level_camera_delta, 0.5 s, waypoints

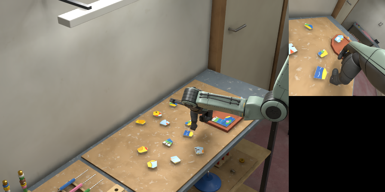R 230 1165 1543, 1 100 0, 58 0 82, 26, tips 22 25 129, 22 87 131, 8 52 90, -13 49 79. Base. Camera 1227, -1 54 84, 100 2 0

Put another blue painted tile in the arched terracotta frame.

R467511479499471501501t500501500i500500500m500501500r500500500 B500500500
